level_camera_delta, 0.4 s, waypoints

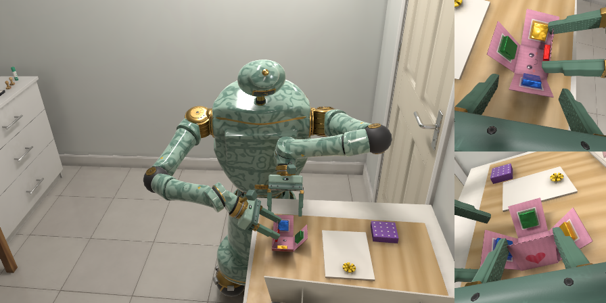R 103 928 1041, 85 51 -14, -16 1 -99, 64. L 139 930 1116, -9 74 -67, -99 1 15, 88. Base. Camera 1005, -3 52 85, 100 5 0

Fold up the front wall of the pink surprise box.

R500500500500500500496 L527462466547497494518 B500500500
